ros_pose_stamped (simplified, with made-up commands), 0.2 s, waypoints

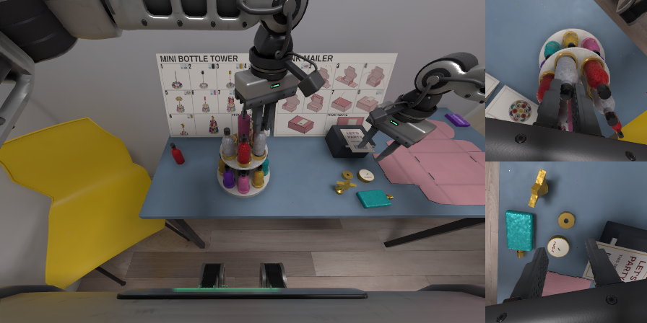R 418 -368 142, 0 0 -100, 89 45 0, 46. L 407 -44 241, 1 1 -100, -45 89 0, 15. Base. Head 0 53. Camera 114 0 488, 61 0 -80, 0 -100 0
right_pose: {position: {x: 0.4184, y: -0.3681, z: 0.1418}, orientation: {x: -0.523, y: -0.853, z: 0.000, w: 0.002}}
right_gripper: {position: 0.0456}
left_pose: {position: {x: 0.4074, y: -0.0444, z: 0.2409}, orientation: {x: -0.232, y: 0.973, z: 0.003, w: 0.004}}
left_gripper: {position: 0.0147}
base: {forward: 0.0000, left: 0.0000, turn_left: 0.000}
head: {pan: -0.002, tilt: 0.919}

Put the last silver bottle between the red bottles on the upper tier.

right_pose: {position: {x: 0.4186, y: -0.3679, z: 0.1422}, orientation: {x: -0.522, y: -0.853, z: 0.000, w: 0.002}}
left_pose: {position: {x: 0.4074, y: -0.0445, z: 0.2283}, orientation: {x: -0.232, y: 0.973, z: 0.000, w: -0.001}}
left_gripper: {position: 0.0095}
